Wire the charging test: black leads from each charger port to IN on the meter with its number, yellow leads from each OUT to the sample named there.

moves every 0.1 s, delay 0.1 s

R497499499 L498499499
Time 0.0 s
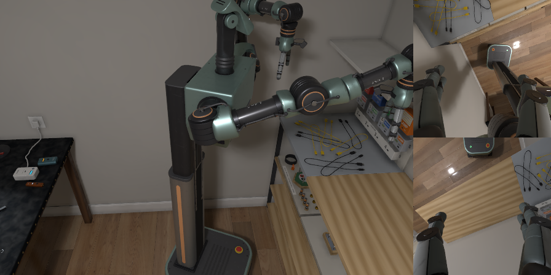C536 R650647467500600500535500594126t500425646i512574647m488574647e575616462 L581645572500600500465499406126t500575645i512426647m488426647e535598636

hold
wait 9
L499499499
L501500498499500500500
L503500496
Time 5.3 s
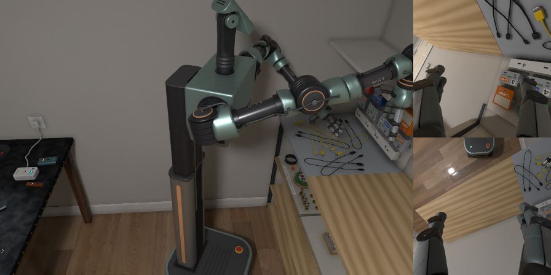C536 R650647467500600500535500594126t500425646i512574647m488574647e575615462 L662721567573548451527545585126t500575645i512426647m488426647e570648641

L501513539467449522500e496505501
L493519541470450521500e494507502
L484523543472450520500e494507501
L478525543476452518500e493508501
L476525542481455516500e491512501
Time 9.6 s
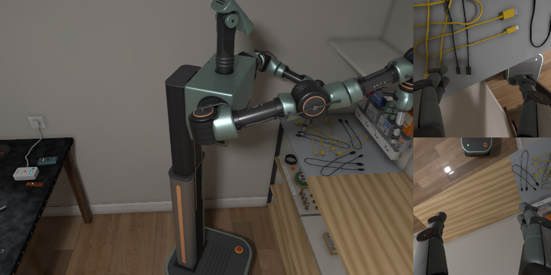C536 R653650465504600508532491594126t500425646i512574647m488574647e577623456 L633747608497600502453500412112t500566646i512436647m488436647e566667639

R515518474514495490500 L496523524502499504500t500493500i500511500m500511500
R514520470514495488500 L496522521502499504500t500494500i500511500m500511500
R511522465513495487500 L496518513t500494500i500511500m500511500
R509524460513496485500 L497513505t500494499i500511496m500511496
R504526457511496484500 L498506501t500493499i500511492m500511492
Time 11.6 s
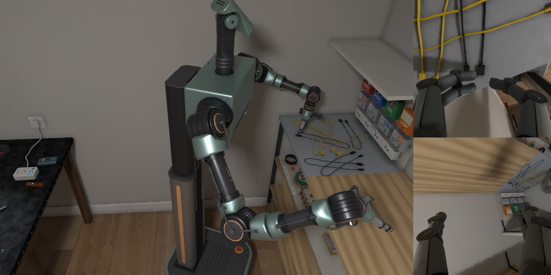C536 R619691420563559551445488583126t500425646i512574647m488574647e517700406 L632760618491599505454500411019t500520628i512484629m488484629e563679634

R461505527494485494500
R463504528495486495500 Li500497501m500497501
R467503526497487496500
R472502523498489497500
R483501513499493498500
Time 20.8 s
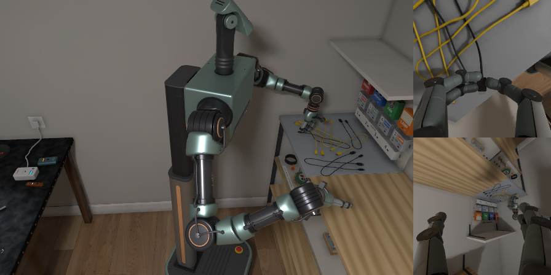C536 R599693435554558561425500566126t500425646i512574647m488574647e498699401 L640759615496600504419499442008t500514629i512491629m488487631e566685629

L521499500497530498500
L518499500497525498500
L515499500498519498500
L512499500499513499500
L506499500
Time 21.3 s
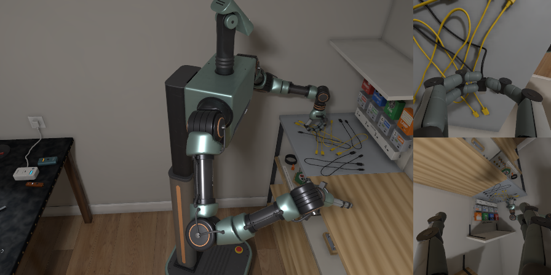C536 R599693435554558561425500566126t500425646i512574647m488574647e498699401 L650759615500600500402500479008t500514629i512491629m488487631e571689623

L501499500500502500500
hold
hold
L499499500
B501507496
B503520490
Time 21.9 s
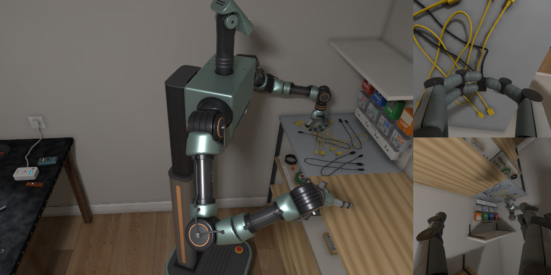C536 R599693435554558561425500566126t500425646i512574647m488574647e498699401 L650759615500600500402500481008t500514629i512491629m488487631e572689623

B505535483
B507547478
B508556473
B510562470
B510565468
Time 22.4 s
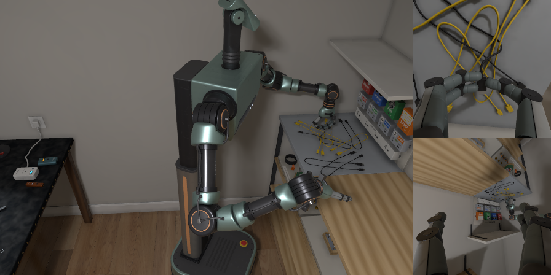C536 R603693447559558557430500572126t500425646i512574647m488574647e501699423 L668760623500600500401500488008t500514629i512491629m488487631e593690638

B510563469
B509558471
B508549476
B506536482
B504524487
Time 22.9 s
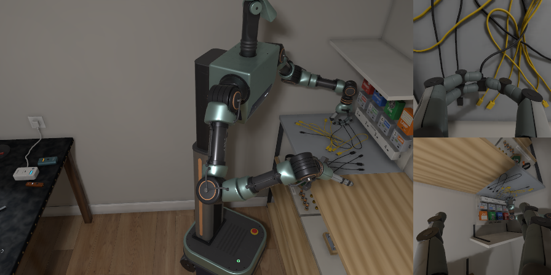C536 R612693464564558551438500578126t500425646i512574647m488574647e506699448 L693760632499600500400499498008t500514629i512491629m488487631e618689653

B501510494
hold
hold
hold
hold
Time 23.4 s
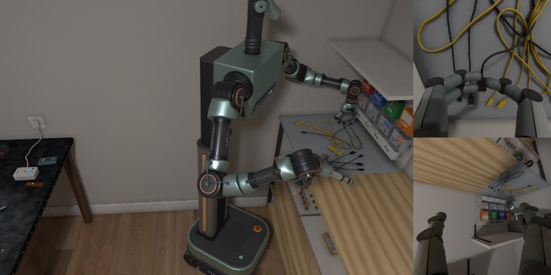C536 R611694464565558550439500579126t500425646i512574647m488574647e506699450 L696759631500600500400500499008t500514629i512491629m488487631e621689654

hold
hold
hold
hold
L502497497501506500500
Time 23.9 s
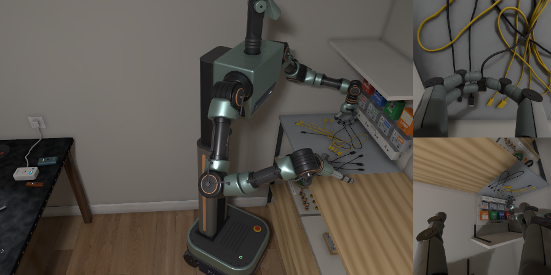C536 R612693465565558550439500579126t500425646i512574647m488574647e506699450 L697760632500600500400500499008t500514629i512491629m488487631e621689654

L506497495501514500500
L510498493502522500500
L510498493503527499500
L511497493503533499500
L510497494503535498500
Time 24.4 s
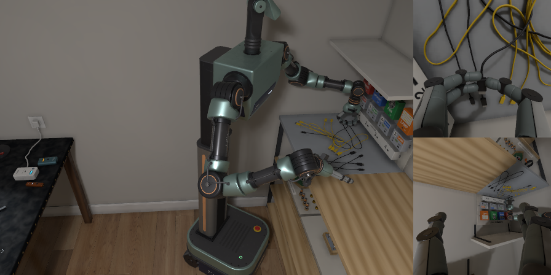C536 R612694465565558550439500579126t500425646i512574647m488574647e506699450 L701759629501600503406500533008t500514629i512491629m488487631e624692647

L510497494502536498500
L509498494502536498500
L510498495502535497500
L511499495502536497500
L512499496502536497500
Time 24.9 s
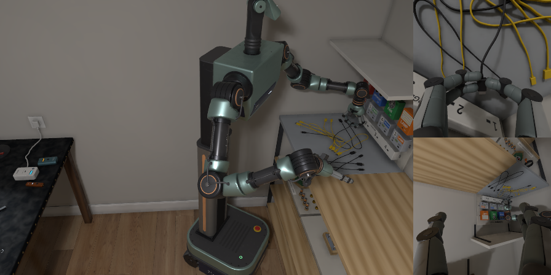C536 R612693465565558550439500579126t500425646i512574647m488574647e506699450 L707758626507600505444500583008t500514629i512491629m488487631e626694644

L513499496502536497500
L515499498501530497500
L517501499500522498500
L518501499500512499500
L515502500
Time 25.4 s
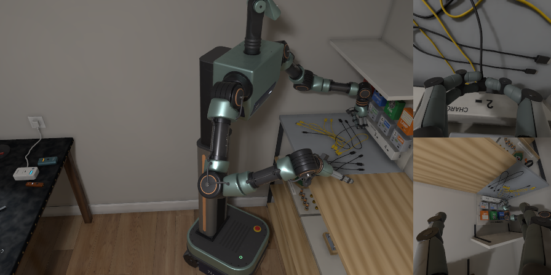C536 R612693465565558550439500579126t500425646i512574647m488574647e506699450 L716759625513599501493500600008t500514629i512491629m488487631e631693638

R499499500 L509500501
hold
hold
hold
hold
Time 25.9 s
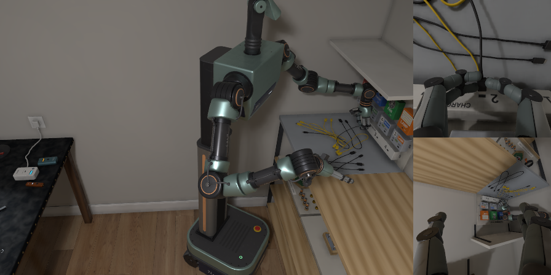C536 R612693465565558550439500579126t500425646i512574647m488574647e506699450 L719759625513599501493500600008t500514629i512491629m488487631e633693635

L499499500
hold
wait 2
L501501501500505500500
L503502502499508500500
L504501501499506500500
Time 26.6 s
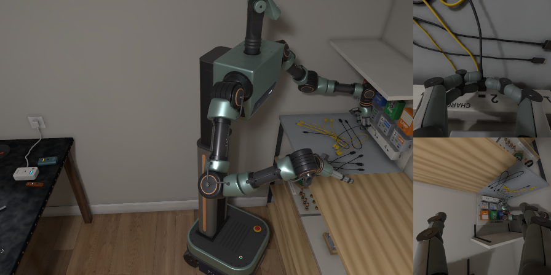C536 R612693465565558550439500579126t500425646i512574647m488574647e506699450 L719760625513599500497500600008t500514629i512491629m488487631e633692635

L504500501
L505499500
L505499501
L505498501
L505498501
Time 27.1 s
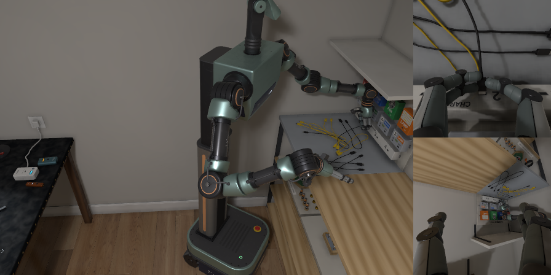C536 R612693465565558550439500579126t500425646i512574647m488574647e506699450 L722760625513599499501501600008t500514629i512491629m488487631e636691632

hold
hold
L502499500
hold
hold
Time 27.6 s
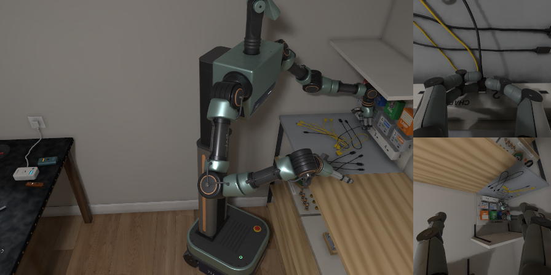C536 R612693465565558550439500579126t500425646i512574647m488574647e506699450 L723760626513599499501501600008t500514629i512491629m488487631e637690631

L503498500
L504497500
L505497500
L506496500
hold
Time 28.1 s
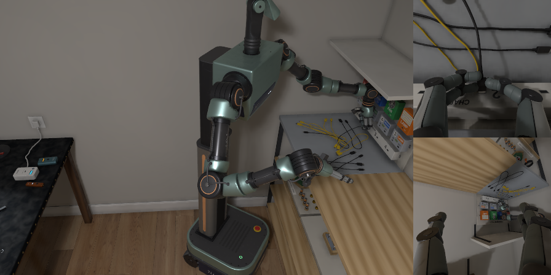C536 R612693465565558550439500579126t500425646i512574647m488574647e506699450 L723760626512599499501501600007t500514629i512491629m488487631e638690630

hold
hold
hold
L504498500
hold
L504498500
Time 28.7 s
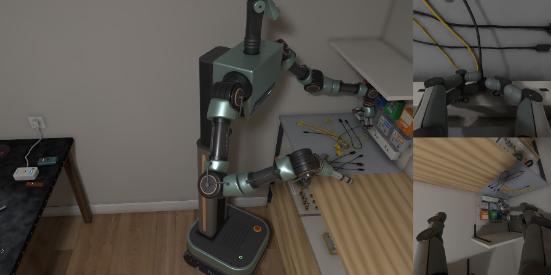C536 R612693465565558550439500579126t500425646i512574647m488574647e506699450 L724760626512599499501501600007t500514629i512491629m488487631e639689629

hold
L502498500
L500498500t500481486i500513492
L499498500t500486491i500508495m500514492
Lt500497497i500498499m500503497
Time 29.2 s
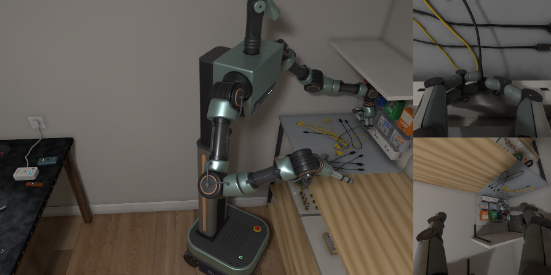C536 R612693465565558550439500579126t500425646i512574647m488574647e506699450 L724760626513599499501501600007t500514629i512491629m488487631e638689630

Lt500505500i500491501m500495499
Lt500507500i500490502m500494499
Lt500507502i500490503m500494500
Lt500504500i500496501m500497500
Lt500501500
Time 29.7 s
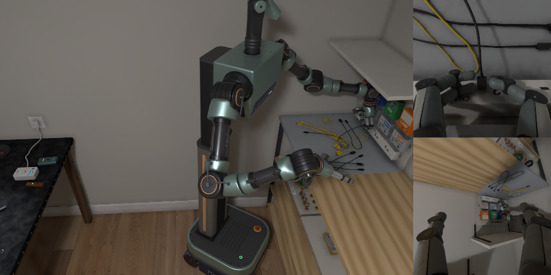C536 R612693465565558550439500579126t500425646i512574647m488574647e506699450 L724760626513599499501501600023t500521630i512480631m488481630e638689630

L497498500t500501500i500499500m500499500
L490494501
L480490502500497500500
L469488507500487500500
L461488511500476500500
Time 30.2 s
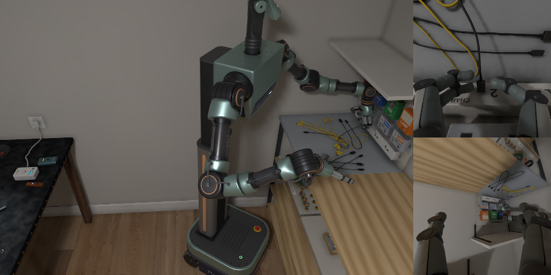C536 R612693465565558550439500579126t500425646i512574647m488574647e506699450 L718757627513599500494500600025t500522630i512480631m488480630e631692639

L459491516499468501500
L464494519499464501500
L477497525499463501500
L489498530499462501500
L505500534499463501500
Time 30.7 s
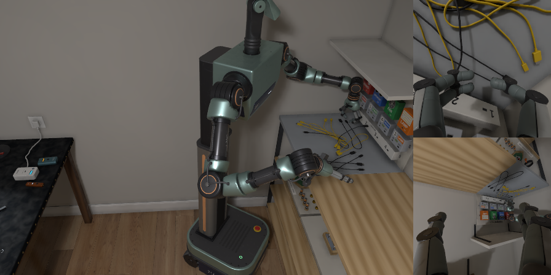C536 R612693465565558550439500579126t500425646i512574647m488574647e506699450 L703754638510599507437501578025t500522630i512480631m488480630e622686657

L517503535499463501500
L521509531499469501500
L517515524500477500500
L510518514501487500500
L503516505
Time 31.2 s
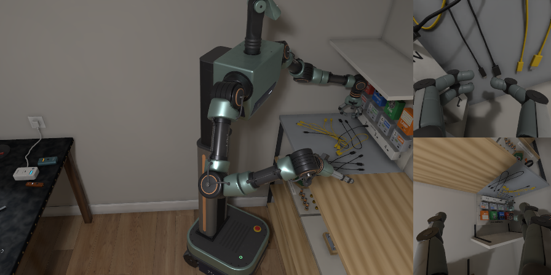C536 R612693465565558550439500579126t500425646i512574647m488574647e506699450 L711760652504600509408500539025t500522630i512480631m488480630e630687647

L499509501
hold
hold
hold
hold
L499499499
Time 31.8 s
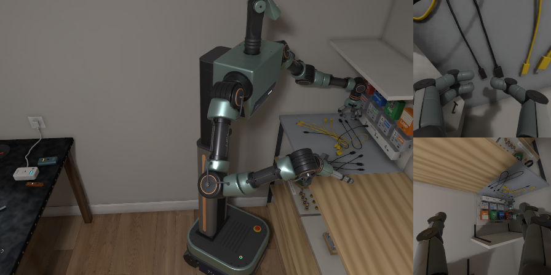C536 R612693465565558550439500579126t500425646i512574647m488574647e506699450 L711763652504599510408500539025t500522630i512480631m488480630e631688645

hold
hold
hold
L496500500499491497500t500497499i500502499m500501500
L494502500498482494500t500491496i500507497m500506498
L496504500498478494500t500497499i500502499m500502499
